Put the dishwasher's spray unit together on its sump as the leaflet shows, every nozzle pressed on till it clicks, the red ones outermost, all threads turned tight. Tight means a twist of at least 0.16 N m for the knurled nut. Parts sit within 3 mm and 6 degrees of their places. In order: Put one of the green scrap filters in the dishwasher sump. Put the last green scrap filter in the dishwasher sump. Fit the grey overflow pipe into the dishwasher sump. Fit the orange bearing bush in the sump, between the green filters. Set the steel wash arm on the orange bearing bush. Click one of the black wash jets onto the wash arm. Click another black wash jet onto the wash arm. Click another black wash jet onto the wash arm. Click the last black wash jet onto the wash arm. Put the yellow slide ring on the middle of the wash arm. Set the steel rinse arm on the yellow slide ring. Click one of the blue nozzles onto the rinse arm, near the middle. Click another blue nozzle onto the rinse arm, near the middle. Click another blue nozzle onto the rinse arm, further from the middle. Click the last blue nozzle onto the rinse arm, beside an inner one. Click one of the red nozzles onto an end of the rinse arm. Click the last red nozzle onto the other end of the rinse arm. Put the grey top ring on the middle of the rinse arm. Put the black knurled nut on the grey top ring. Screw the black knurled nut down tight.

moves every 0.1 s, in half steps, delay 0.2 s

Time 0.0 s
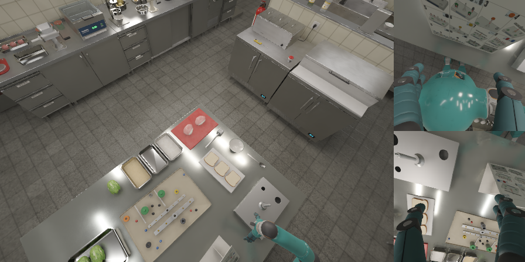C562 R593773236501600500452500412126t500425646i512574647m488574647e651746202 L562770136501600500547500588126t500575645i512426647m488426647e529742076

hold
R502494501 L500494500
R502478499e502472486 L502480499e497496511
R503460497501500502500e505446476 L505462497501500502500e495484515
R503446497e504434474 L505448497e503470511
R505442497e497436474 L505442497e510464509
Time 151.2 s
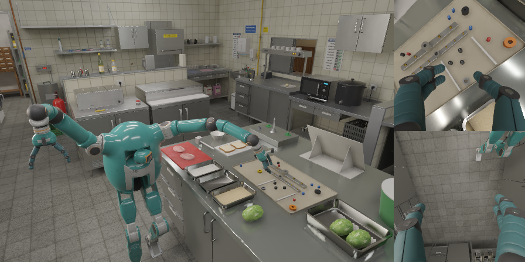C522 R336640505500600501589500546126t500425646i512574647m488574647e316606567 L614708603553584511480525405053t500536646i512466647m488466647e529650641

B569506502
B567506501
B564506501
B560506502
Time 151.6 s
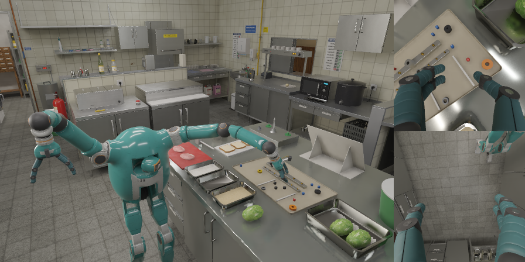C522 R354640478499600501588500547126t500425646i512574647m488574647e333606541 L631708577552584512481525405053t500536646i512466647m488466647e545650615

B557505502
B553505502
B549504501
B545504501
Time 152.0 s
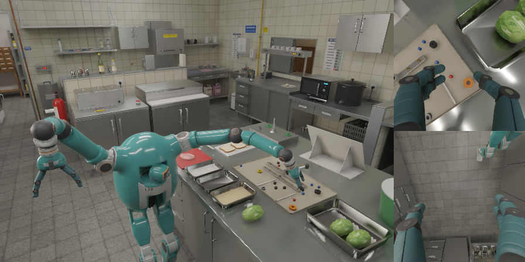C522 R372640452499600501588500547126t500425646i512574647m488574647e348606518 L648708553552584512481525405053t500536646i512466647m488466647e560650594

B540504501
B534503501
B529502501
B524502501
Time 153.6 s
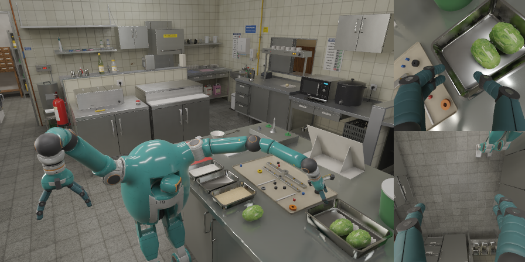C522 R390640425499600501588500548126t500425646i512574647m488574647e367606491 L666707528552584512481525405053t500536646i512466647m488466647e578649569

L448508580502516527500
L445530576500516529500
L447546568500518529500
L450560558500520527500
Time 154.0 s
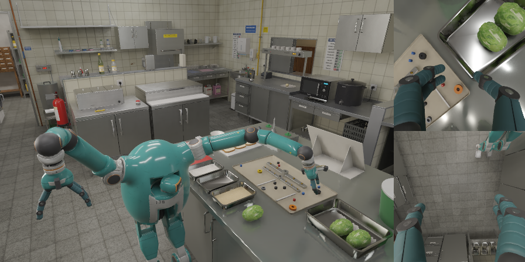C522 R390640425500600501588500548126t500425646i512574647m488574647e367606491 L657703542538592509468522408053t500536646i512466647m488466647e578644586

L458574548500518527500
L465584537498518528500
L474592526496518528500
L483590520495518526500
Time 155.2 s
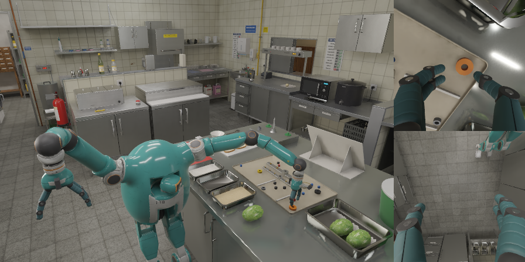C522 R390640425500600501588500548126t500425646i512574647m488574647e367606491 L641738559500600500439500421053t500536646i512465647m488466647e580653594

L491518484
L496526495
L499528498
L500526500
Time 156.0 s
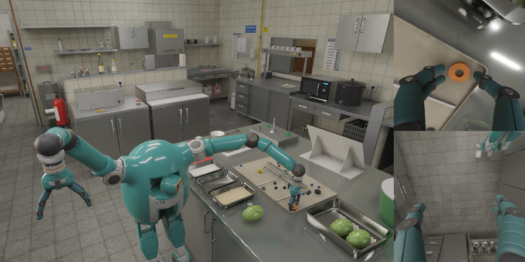C522 R390640425499600501588500548126t500425646i512574647m488574647e367606491 L639745557500600500439500421053t500536646i512465647m488466647e581656591

hold
L500506500
L500508500
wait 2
L499500498t500495499i500504500m500504500
L499496498i500505500m500505500
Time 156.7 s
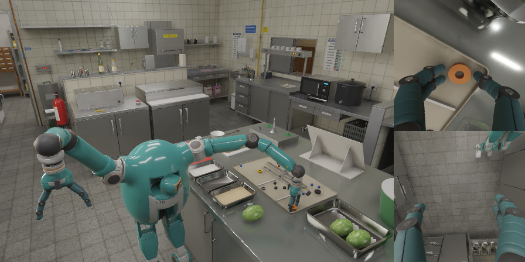C522 R390640425500600501588500548126t500425646i512574647m488574647e367606491 L639746557501600500439501421052t500536646i512466646m488466646e581657591

L499494498t500495500
Lt500495500i500505500m500505500
Lt500496500i500505500m500505500
Lt500495500i500505500
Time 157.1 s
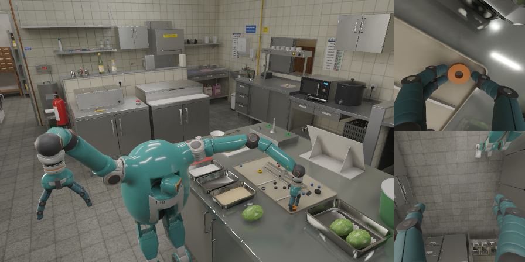C522 R390640425499600501588500548126t500425646i512574647m488574647e367606491 L639745556500600500439500421043t500531645i512470647m488470646e581656591

Lt500495500i500505500m500505500
Li500505500m500504500
L500496500t500499500i500501500m500501500
L500476500t500495499i500503499m500503499
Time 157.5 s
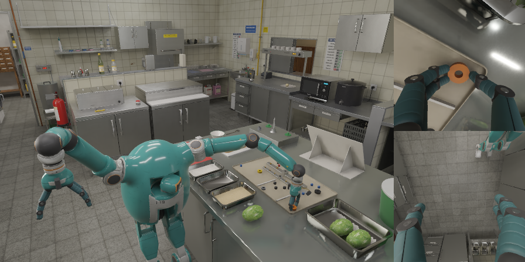C522 R390640425500600501588500548126t500425646i512574647m488574647e367606491 L639745556500600500439500421035t500526646i512475647m488475647e581656591

L500450500t500491497i500506498m500506498
L496424499t500488496i500508498m500508498
L484410496i500508498
L468410489t500489497i500509498m500508498
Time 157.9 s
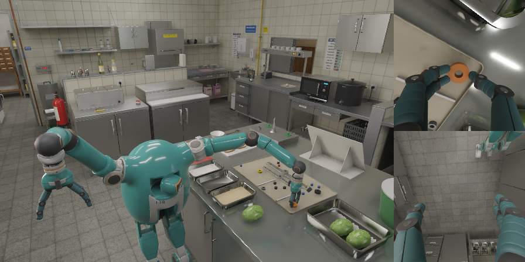C522 R390640425499600501588500548126t500425646i512574647m488574647e367606491 L639738556500600500439500421033t500526645i512475646m488475646e580654593

L451416483
L439424478502500499500t500491497m500507498
L433430476t500495499i500505499m500505499
L428438473t500503503i500499502m500499502
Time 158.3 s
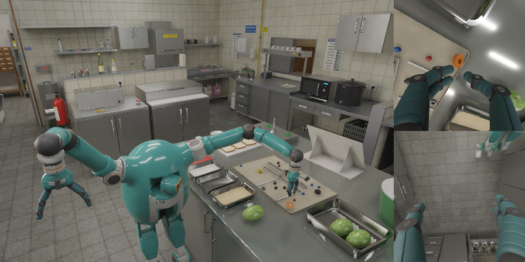C522 R390640425499600501588500548126t500425646i512574647m488574647e367606491 L631719553500600499439500421016t500516643i512483645m488482645e577646601

L430446473t500502503i500501502m500500502
L441464478t500501503i500501502m500500502
L456482484t500498501i500504501m500503501
L474494491t500496500i500505500m500504500
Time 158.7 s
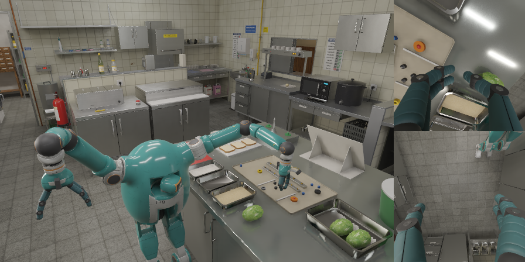C522 R390640425499600501588500548126t500425646i512574647m488574647e367606491 L617708548501600500439500421015t500516644i512484646m488483646e574643609

Lt500496500i500505500m500505500
Lt500496500i500506500m500505500
Lt500496500i500505500m500504500
Lt500496500i500506500m500505500
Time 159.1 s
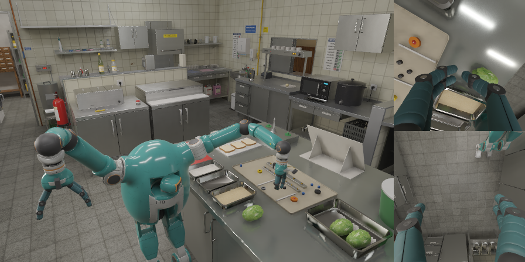C522 R390640425499600501588500548126t500425646i512574647m488574647e367606491 L611705546500600500439500421007t500512645i512489647m488487646e574643610

L502498501t500505500i500494500m500496500
L513490509500502500500t500515500i500484500m500487500
L528484519t500523500i500477500m500478500
L549500532500504500500t500521500i500477500m500479500
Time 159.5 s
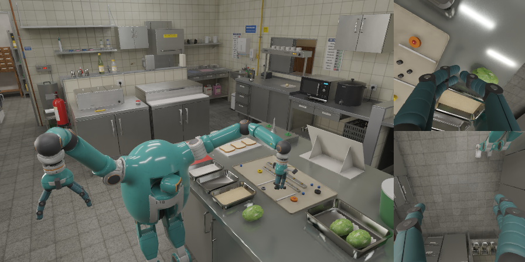C522 R390640425500600501588500548126t500425646i512574647m488574647e367606491 L612705546500600500439500421004t500511645i512491647m488489646e574643610

L563524544500506500500t500514500
L569542551500506500500
L566550549500506500500
L562556549500506500500
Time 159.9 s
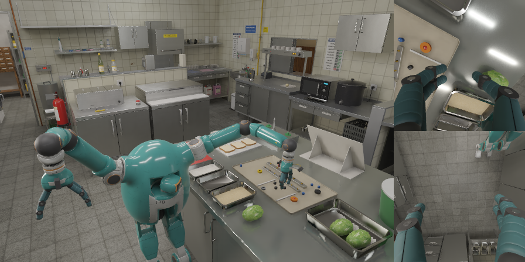C522 R390640425500600501588500548126t500425646i512574647m488574647e367606491 L623707554500600500436500423049t500534645i512467647m488467647e574643610

L560558549500506500500e508508477
L558562548499506498500
L555564544499506498500
L548572544500506500500
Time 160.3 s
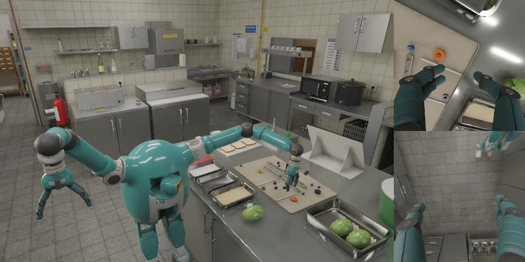C522 R390640425500600501588500548126t500425646i512574647m488574647e367606491 L637719565499600500433499426053t500535645i512465647m488466647e576646606

L542570538500506500500
L529560527499504498500
L515546514499502498500
L506526507
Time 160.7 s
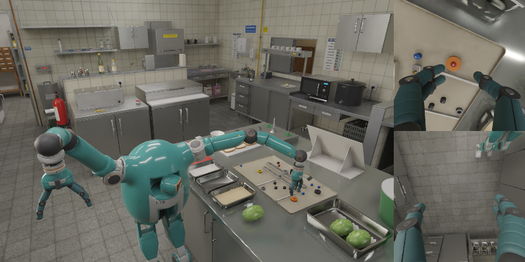C522 R390640425500600501588500548126t500425646i512574647m488574647e367606491 L647733574499600500430500429053t500535645i512465647m488466647e579652598

hold
hold
hold
L501512502
L502526506
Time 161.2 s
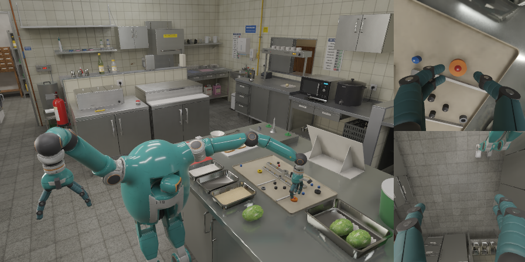C522 R390640425500600501588500548126t500425646i512574647m488574647e367606491 L648738575500600500429500429053t500535645i512465647m488466647e580656596

L501534504
L501534502
L500526500
L500516500
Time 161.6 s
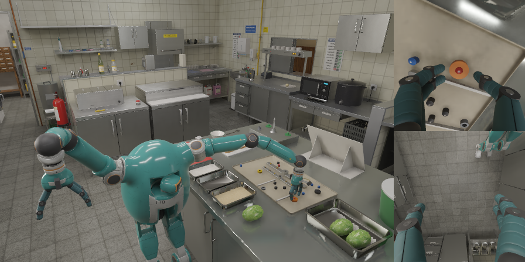C522 R390640425499600501588500548126t500425646i512574647m488574647e367606491 L648742576500600500429500429053t500535645i512465647m488466647e581658595

L500508500
hold
L500504500501502502500m500499500
hold
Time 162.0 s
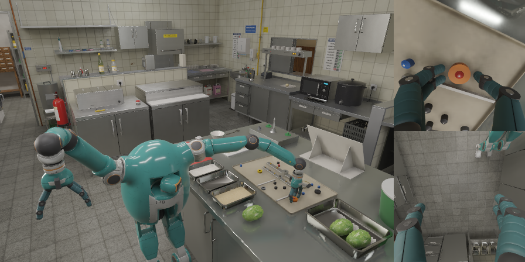C522 R390640425500600501588500548126t500425646i512574647m488574647e367606491 L648746576500600500430500429052t500535645i512466647m488466646e581660595

hold
L498508499
L499510498
Lm500499501
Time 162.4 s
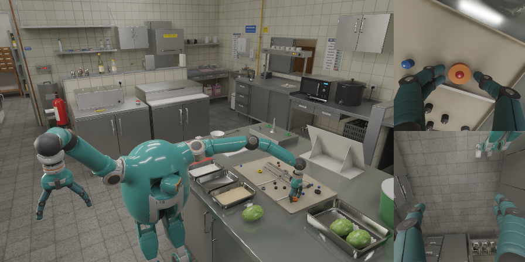C522 R390640425500600501588500548126t500425646i512574647m488574647e367606491 L648746576500600500429501429052t500535645i512466646m488466646e581660594

hold
hold
L498502499t500495500i500504501m500504501
L498496499
L498496499t500495500i500505500m500505500
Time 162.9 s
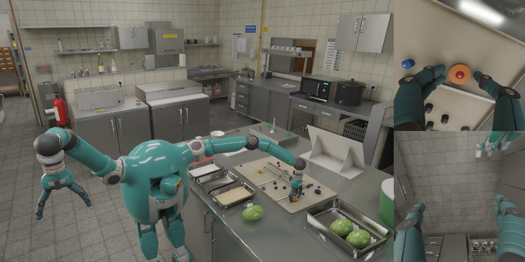C522 R390640425500600501588500548126t500425646i512574647m488574647e367606491 L648746576501600501429501429052t500535645i512466646m488466646e581661594

Lt500495500i500506500m500506500
Lt500495500i500506500m500506500
Lt500495500i500505500m500506500
Lt500495500i500506500m500506500
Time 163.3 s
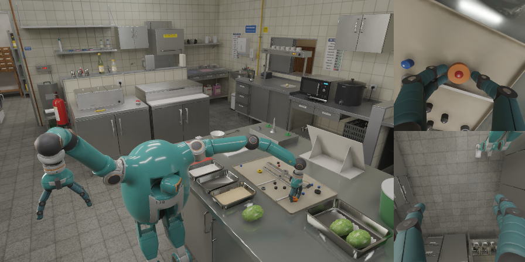C522 R390640425499600501588500548126t500425646i512574647m488574647e367606491 L648745576500600500429500430042t500530645i512471647m488471647e581660595

Lt500500499i500501500m500502500
Lt500496499i500503499m500503499
L500498500t500491498i500506498m500506498
L500494500t500488497i500509497m500509497
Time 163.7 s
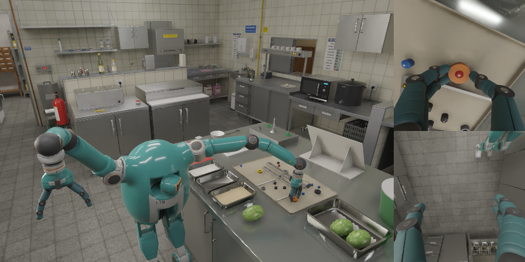C522 R390640425500600501588500548126t500425646i512574647m488574647e367606491 L648745576500600500429500430035t500527646i512475647m488475647e581660595

L500490500
L500488500t500488497m500509498
L500488500
L500486500
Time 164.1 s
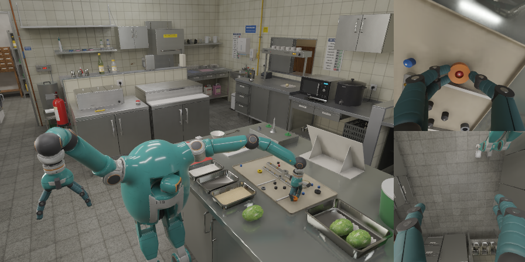C522 R390640425500600501588500548126t500425646i512574647m488574647e367606491 L648744576500600500429500430033t500526645i512476646m488476647e581659595

L500486500
L500484500
L500476500
L500472500
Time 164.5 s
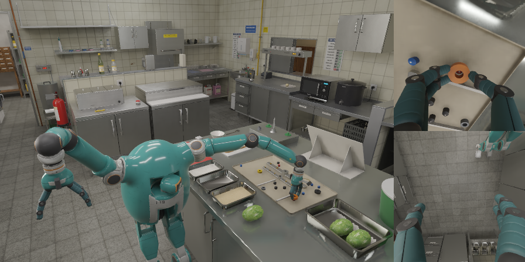C522 R390640425500600501588500548126t500425646i512574647m488574647e367606491 L648741576500600500429500430033t500526646i512476646m488476647e581658596

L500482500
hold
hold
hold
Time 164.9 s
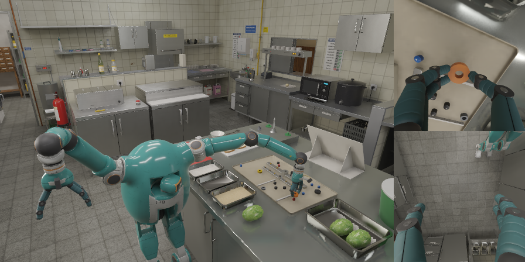C522 R390640425500600501588500548126t500425646i512574647m488574647e367606491 L648736576500600500429500430033t500526646i512476646m488476647e580656597

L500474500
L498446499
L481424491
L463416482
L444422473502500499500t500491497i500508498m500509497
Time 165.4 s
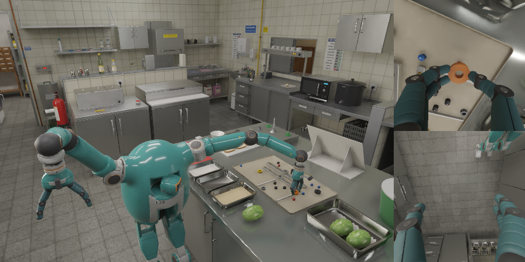C522 R390640425499600501588500548126t500425646i512574647m488574647e367606491 L648731576500600500429500430032t500525646i512476646m488476647e579653598

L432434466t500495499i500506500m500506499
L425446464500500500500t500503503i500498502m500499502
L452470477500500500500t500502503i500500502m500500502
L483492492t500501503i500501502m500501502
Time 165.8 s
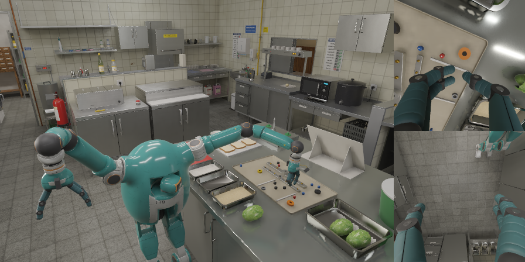C522 R390640425499600501588500548126t500425646i512574647m488574647e367606491 L637715570500600500429500430011t500514642i512485644m488486644e575646610

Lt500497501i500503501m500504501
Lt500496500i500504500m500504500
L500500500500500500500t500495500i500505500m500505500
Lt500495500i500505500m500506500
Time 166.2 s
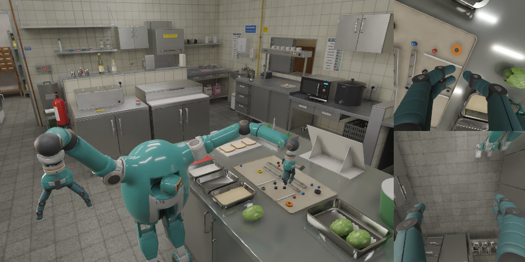C522 R390640425499600501588500548126t500425646i512574647m488574647e367606491 L630711567500600500429500430013t500515645i512485647m488486646e573645614

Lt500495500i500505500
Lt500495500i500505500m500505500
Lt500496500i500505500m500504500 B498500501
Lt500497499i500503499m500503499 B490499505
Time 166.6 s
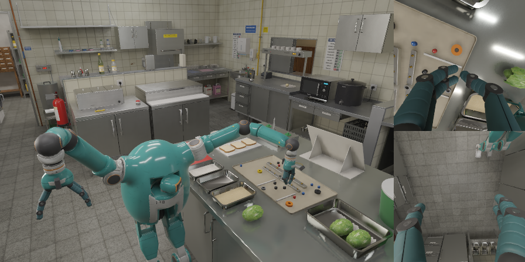C522 R390640425500600501588500548126t500425646i512574647m488574647e367606491 L630711567500600500429500430001t500509646i512490647m488492647e573645614

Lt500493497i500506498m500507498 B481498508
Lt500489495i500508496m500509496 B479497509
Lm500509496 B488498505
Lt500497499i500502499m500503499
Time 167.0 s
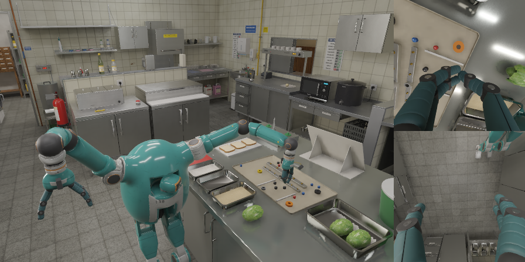C522 R390640427499600501587500549126t500425646i512574647m488574647e365607493 L628712571500600501430500429000t500505645i512495646m488495647e570645618

Lt500499500i500501500m500501499
Li500501500
Lt500499499i500501500m500502499
hold
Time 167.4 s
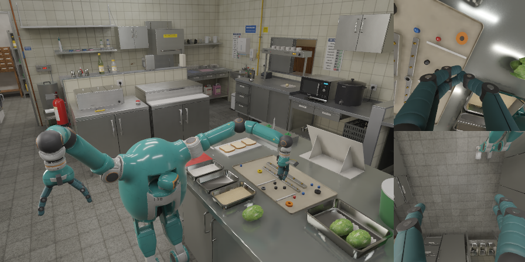C522 R389640429499600501587500550126t500425646i512574647m488574647e364607495 L626711576500600500430500428000t500504645i512496646m488496647e568645622

hold
Lt500498499
hold
hold
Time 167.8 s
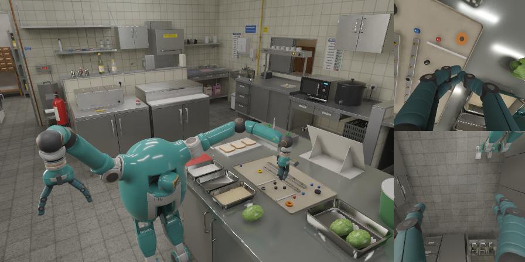C522 R389640430500600501587500550126t500425646i512574647m488574647e364606495 L626711577500600500430500428000t500505645i512495646m488496646e568645622

L509504494500492500500
L518512483500484500500t500506501i500494501m500494501
R501502498 L524528475500476500500t500520501i500482501m500482501
L526540472500470500500t500529501i500472501m500477501
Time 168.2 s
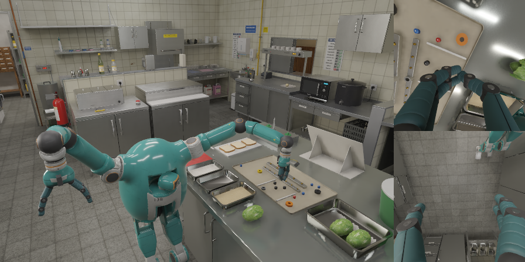C522 R389640430500600501587500550126t500425646i512574647m488574647e364606495 L627711576500600500432500427000t500505645i512495646m488496646e568645621

L524544473500466500500t500525500i500476500m500474500
L522546473498466501500i500484499
L519550476498466501500
L517552477500464500500
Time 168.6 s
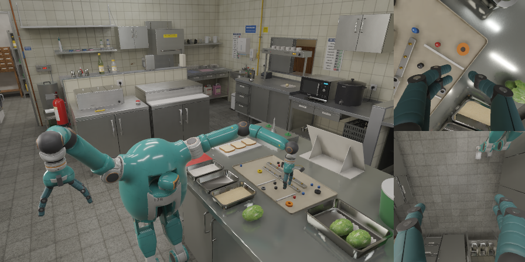C522 R389640430499600501587500550126t500425646i512574647m488574647e364606495 L631718571500600501446500416030t500526646i512477648m488480647e572647612

L516552481499466498500
L512552484499468498500i500499500
L506544490500474500500
L503534495500484500500
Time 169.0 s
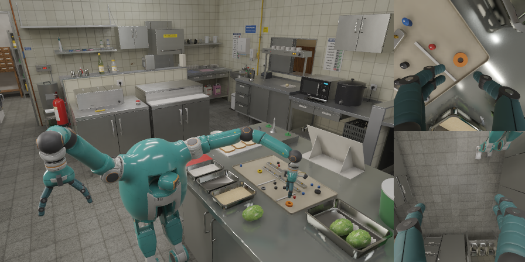C522 R389640430499600501587500550126t500425646i512574647m488574647e364606495 L636730565500600500473500404052t500535646i512466646m488466647e575651603

L502520499500492500500
hold
L500500500
hold
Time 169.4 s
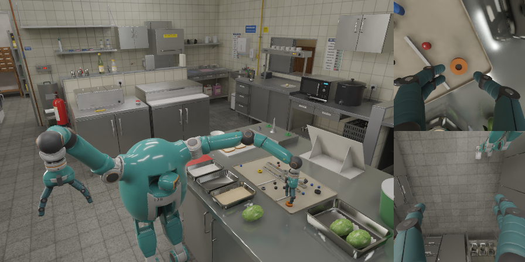C522 R389640430499600501587500550126t500425646i512574647m488574647e364606495 L637737564500600500486500401052t500535646i512466646m488465647e576655600

L500502500
L501512502
L502524501
L502534499
L499536498
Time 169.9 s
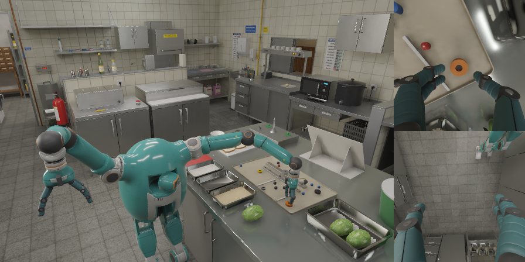C522 R389640430500600501587500550126t500425646i512574647m488574647e364606495 L637738564500600500487500401052t500535646i512466646m488465647e576655600

L500528500
L501518502
L500508500
hold
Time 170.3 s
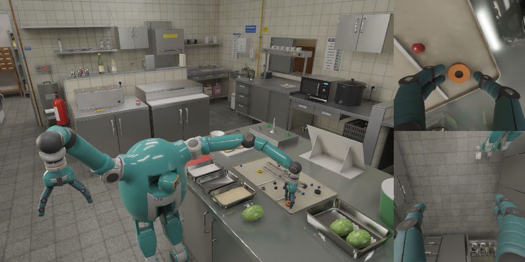C522 R389640430499600501587500550126t500425646i512574647m488574647e364607495 L637745565500600500486500401052t500535646i512466646m488465647e577659598

hold
hold
L500504500
L500508500
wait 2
Lm500501500
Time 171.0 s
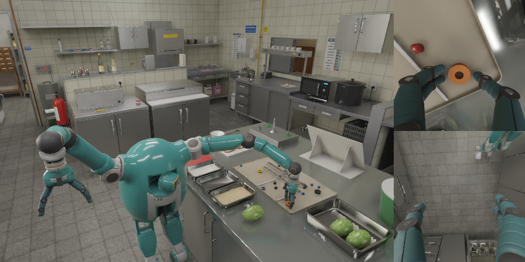C522 R389640430500600501587500550126t500425646i512574647m488574647e364606495 L637746565500600501486501401053t500535646i512466646m488465647e577659597

hold
L500506500t500496500i500504500m500504500
L500500500t500495500i500505500m500505500
L498496499
Lt500495500i500505500m500505500
L500496500t500495500i500505500m500505500
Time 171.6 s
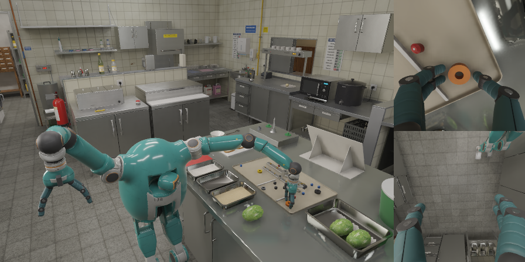C522 R389640430499600501587500550126t500425646i512574647m488574647e364607495 L637746565500600501486501401049t500533646i512467646m488467646e577659597

Lt500495500m500505500
Lt500495500i500504500m500505500
Lt500495500i500504500m500505500
Lt500500499i500499500m500505500
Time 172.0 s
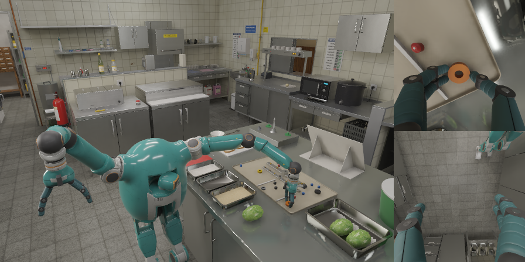C522 R389640430499600501587500550126t500425646i512574647m488574647e364606495 L637745564500600500486500401039t500528646i512472646m488472646e577659598

L500496500t500496499i500502500m500502500
L500476500t500492498i500505499m500504499
L500450500t500491498i500507499e494472510
L496424499i500507498m500504498e491462519
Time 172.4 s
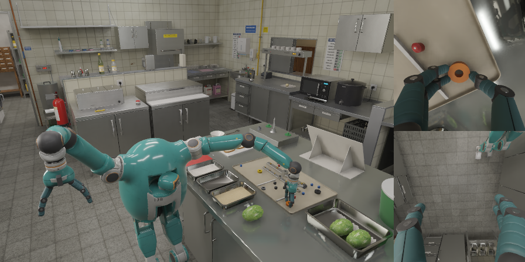C522 R389640430499600501587500550126t500425646i512574647m488574647e364606495 L637745564500600500486500401034t500526645i512473647m488476647e577659598

L486410493t500492498i500508498m500505498e488458526
L469410486e486458533
L453418479500500500500t500491498i500509498m500506499e486460541
L439424475t500490497i500510498
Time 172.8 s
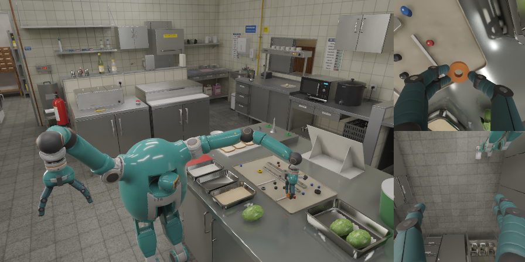C522 R389640430499600501587500550126t500425646i512574647m488574647e364607495 L635728563500600500487500401032t500524645i512474647m488476646e575651602

L431430473t500489496i500511497m500507498
L429438474502500499500m500507498
L429446476
L439464481t500489497
